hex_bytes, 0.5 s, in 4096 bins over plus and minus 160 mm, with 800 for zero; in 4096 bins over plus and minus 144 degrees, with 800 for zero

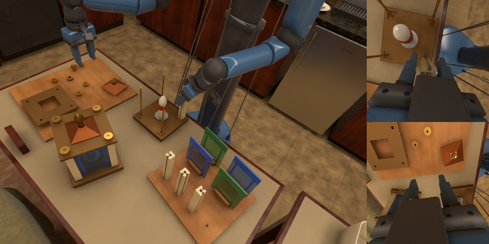R -291 543 707, 0 100 0, 66 0 75, 45. L 84 635 637, -32 90 30, 67 -1 75, 44. Base. Camera 765, 10 77 63, 99 -13 0

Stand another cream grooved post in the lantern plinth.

80080080080080080084495180254980080080087E800800800
